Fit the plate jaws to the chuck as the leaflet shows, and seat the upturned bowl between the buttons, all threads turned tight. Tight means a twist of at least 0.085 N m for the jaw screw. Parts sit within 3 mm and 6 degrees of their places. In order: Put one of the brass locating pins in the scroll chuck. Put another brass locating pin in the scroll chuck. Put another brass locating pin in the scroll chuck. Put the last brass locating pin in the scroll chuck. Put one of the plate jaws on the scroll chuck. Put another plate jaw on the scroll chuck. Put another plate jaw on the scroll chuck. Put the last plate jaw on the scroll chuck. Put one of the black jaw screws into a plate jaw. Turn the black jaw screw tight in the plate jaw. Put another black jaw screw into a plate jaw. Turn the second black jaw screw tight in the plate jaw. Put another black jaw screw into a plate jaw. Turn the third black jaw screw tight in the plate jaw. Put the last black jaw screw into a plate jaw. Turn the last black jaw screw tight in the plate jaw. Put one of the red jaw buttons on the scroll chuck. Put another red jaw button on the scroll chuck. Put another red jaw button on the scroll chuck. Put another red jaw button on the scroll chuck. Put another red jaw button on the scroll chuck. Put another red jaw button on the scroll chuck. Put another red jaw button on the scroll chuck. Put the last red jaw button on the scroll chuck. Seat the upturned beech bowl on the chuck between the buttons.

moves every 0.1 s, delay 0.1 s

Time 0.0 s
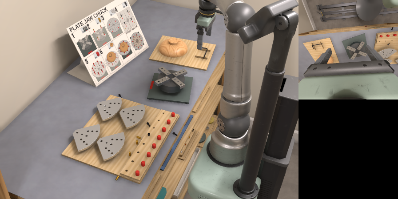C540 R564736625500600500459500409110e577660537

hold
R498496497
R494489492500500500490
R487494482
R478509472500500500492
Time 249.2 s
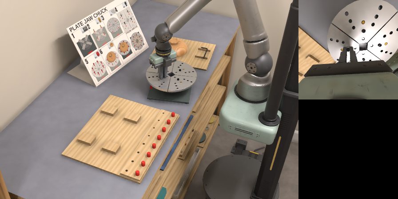C540 R520779617500600500590500543009e591666632

R500500499500552500500
R500500499500553500500
R500500499500553500500
R500500499500553500500
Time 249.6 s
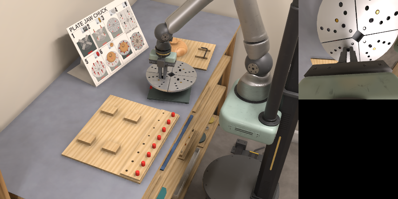C540 R520779617500600500593500464009e591665627

R501500499500553500500
R501500499500553501500
R501500499500553500500
R501500499500553500500
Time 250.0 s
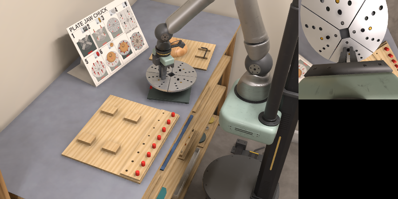C540 R520779617500600500539500408009e591664623

R501500499500553500500
R501500499500553500500
R501500499499553500500
R501500499499553500500
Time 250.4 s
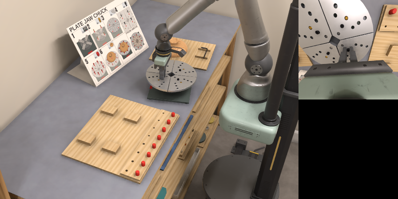C540 R520779617500600500460500408009e591664619

R501500499500553500500
R501500499500552500500
R501500498500553500500
R501500498499553500500
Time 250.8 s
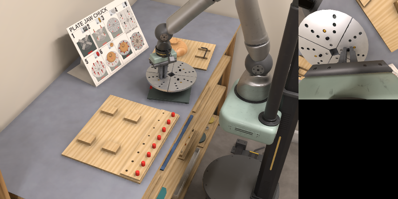C540 R520779617500600500406500466009e591663616

R501500498499553500500
R500500498500553500500
R500500498500553500500
R500500498499552500500
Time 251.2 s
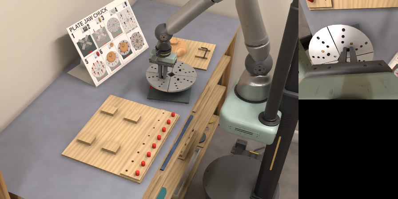C540 R520779617500600501411500545009e590663614

R500500498499552500500
R500500499500553500500
R500500499500539500500
R500500499500517500500
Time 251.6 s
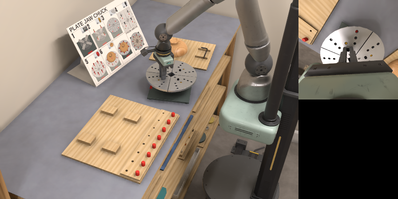C540 R520779617500600500468500595009e590663611

hold
hold
R500500499500493500510
R500500499500484500508
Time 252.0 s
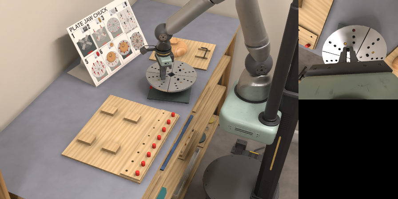C540 R520779617500600500475500597010e590663611

R500500499500468500500
R500500500500455500500
R500500501500449500500e501500510
R500500500499448500500
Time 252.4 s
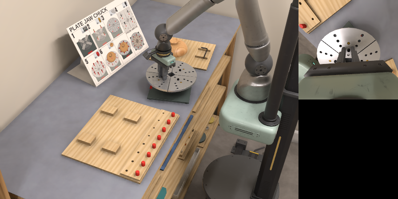C540 R520779617500600500429500570017e590663612

R500500501499448500500
R500500500500449500500
R500500500500449500500
R500500500500448500500
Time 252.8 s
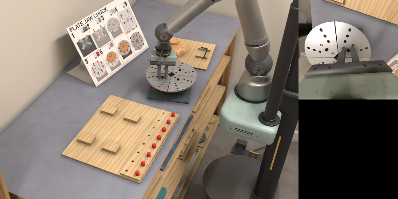C540 R520779617500600500400500498017e591663616

R500500500500448500500
R501500500500448500500
R500500500500448500500
R500500500500449500500
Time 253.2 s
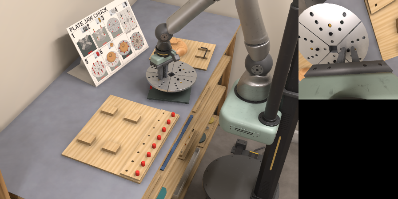C540 R520779617500600500439500421017e591664619

R500500500500449500500
R500500500500448500500
R500500500500448500500
R500500500500448500500
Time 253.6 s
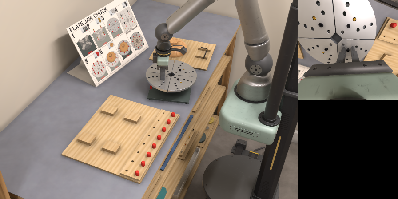C540 R520779617500600499504499400017e591664621

R500500500500448500500
R500500500500448500500
R500500500500449500500
R500500500500449500500
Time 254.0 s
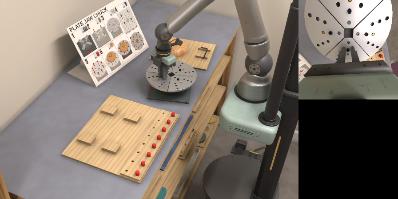C540 R520779617500600500574500432017e591664624

R500500500500448500500e500502512
R500500500500448500500
R500500500500448500500
R500500500500448500500
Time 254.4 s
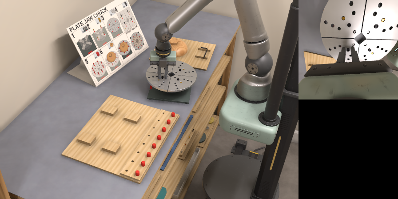C540 R520779617500600500600500505017e591665628

R500500500500449500500
R500500500500449500500
R500500500500448500500
R500500501500452500500
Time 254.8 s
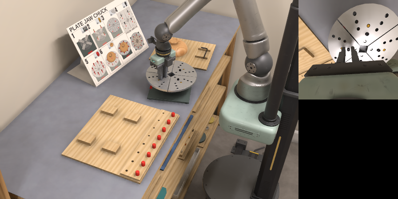C540 R520779617500600500566500575017e590666633

R500500500500471500500
R500500500500490500500
hold
R500500500499500500483
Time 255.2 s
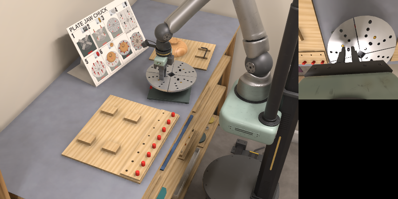C540 R520779617500600500535500594017e590667637

hold
hold
hold
R500500499500504500500
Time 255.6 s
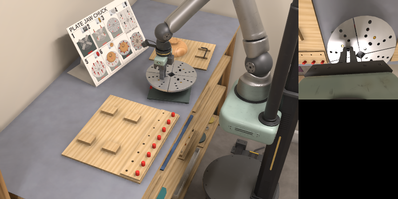C540 R520779617500600500535500594009e591667638

R500500499500523500500
R500500499500543500500
R500500499500551500500
R500500500500553500500
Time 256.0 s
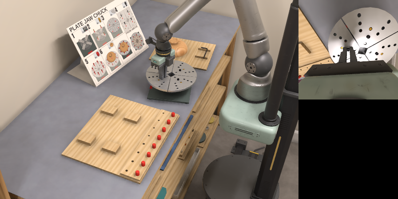C540 R520779617500600500572500570009e591666634

R500500500501553500500
R500500500501553500500
R500500500500553500500
R500500500500553500500
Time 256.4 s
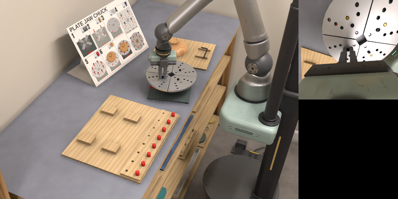C540 R520779617500600500600500496009e591665628

R500500500500553500500
R501500500500553500500
R501500500500553500500
R501500499500553500500
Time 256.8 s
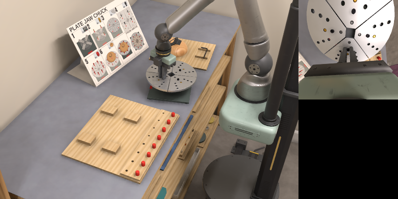C540 R520779617500600500558500418009e591664623

R501500499500553500500
R501500499500552500500
R501500499500552499500
R501500499500553499500
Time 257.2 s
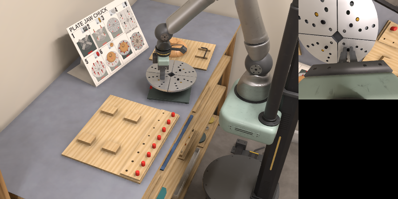C540 R520779617500600500481500402009e591664620

R501500499500553500500
R501500499500553500500
R501500498500553500500
R501500498500553500500
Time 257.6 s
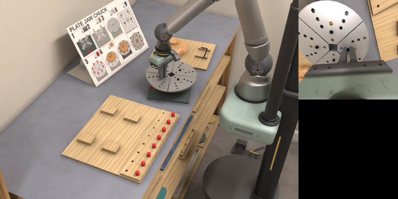C540 R520779617500600500422500438009e590664617

R501500498500553500500
R501500498499552500500
R501500498499552500500
R500500498500553500500
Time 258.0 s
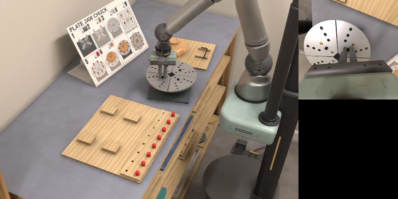C540 R520779617500600500401500514009e590663615

R500500498500553500500
R500500498500553500500
R500500498500553500500e500500498
R500500498500549501500
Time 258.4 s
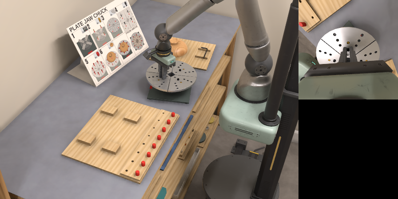C540 R520779617501600500442500582009e590663612

R500500498500530501500
R500500498500510500500
hold
hold
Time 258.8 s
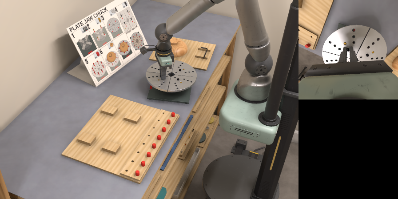C540 R520779617500600500476500597009e590663611

R500500499500492500510
R500500499500483500508
R500500499500469500500
R500500500499455500500
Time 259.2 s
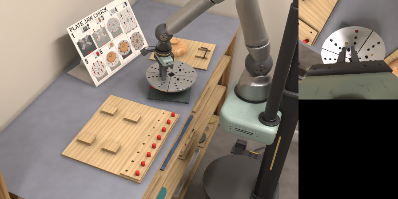C540 R520779617500600500459500591017e590663612

R500500500499449500500
R500500500500448500500
R500500500500448500500
R500500500500448500500
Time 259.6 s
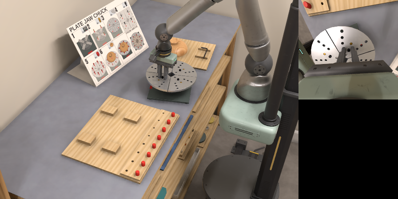C540 R520779617500600500407500537017e591663614

R500500500500448500500
R500500500500448500500
R500500501500449500500
R500500500500449500500
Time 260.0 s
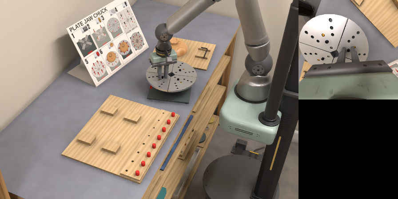C540 R520779617500600500409500459017e591663616

R500500500500448500500
R500500500500448500500
R500500500500448500500
R500500500500448500500
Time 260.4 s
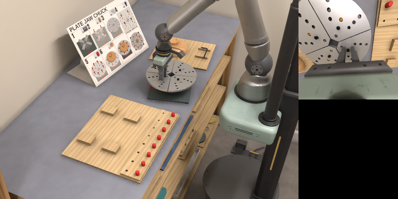C540 R520779617500600500465500406017e591664619

R500500500500448500500
R500500500500449500500e499501510
R500500500500449500500
R500500501500448500500
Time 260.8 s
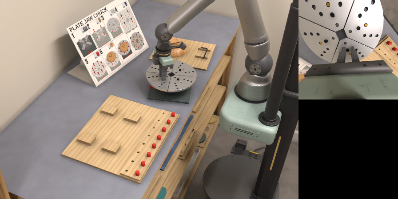C540 R520779617500600500550500414017e591664623

R500500500500448500500
R500500500500448500500
R500500500500449500500
R500500500500449500500
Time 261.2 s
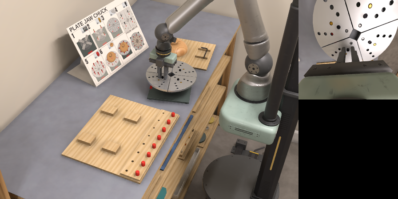C540 R520779617500600500594500466017e591664626

R500500500500448500500
R500500500500448500500
R500500500500448500500
R500500500500448500500e500505517
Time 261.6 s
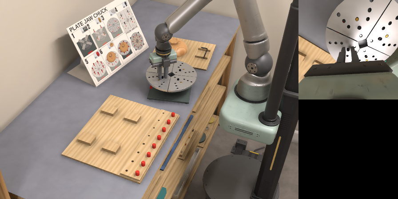C540 R520779617500600500585500552017e591665631

R500500500500448500500
R500500500500453500500
R500500499500471500500
R500500500500490500500
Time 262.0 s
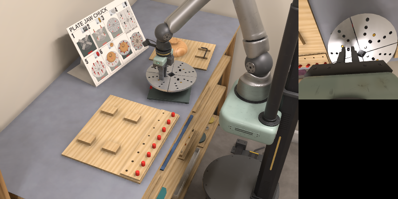C540 R520779617500600500539500592017e591667637

R500500500
R500500500499500500484
hold
hold
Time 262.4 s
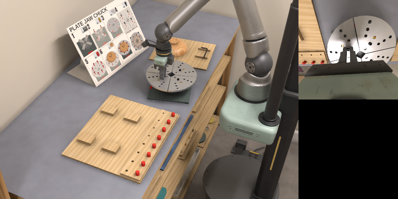C540 R520779617500600500535500594009e591668638

hold
R499500499500504500500
R500500499500523500500
R500500499500542500500
R500500499500551500500
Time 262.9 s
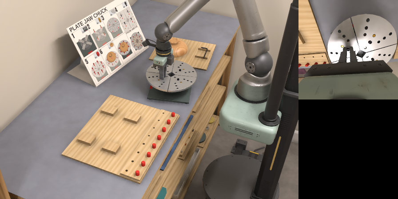C540 R520779617500600500549500587009e591667637

R500500500500553500500
R500500500501554500500
R500500500501553500500
R500500500500552500500
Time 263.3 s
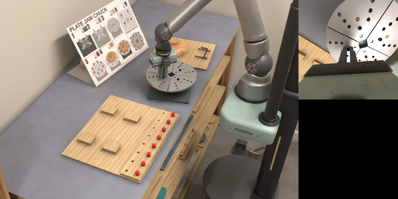C540 R520779617500600500597500526009e591665630

R500500500500553500500
R501500500500553500500
R501500500500553500500
R501500500500553500500
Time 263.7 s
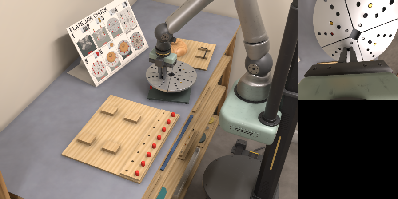C540 R520779617500600500585500448009e591664625

R501500500500553500500
R501500499500553500500
R501500499500552499500
R501500499500552499500
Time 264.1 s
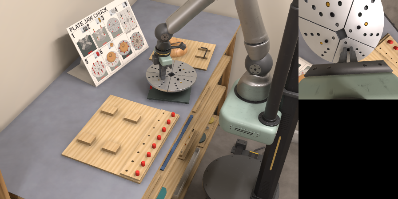C540 R520779617500600500521500402009e591664621

R501500499500553500500
R501500499500553500500
R501500499500553500500
R501500498500553500500
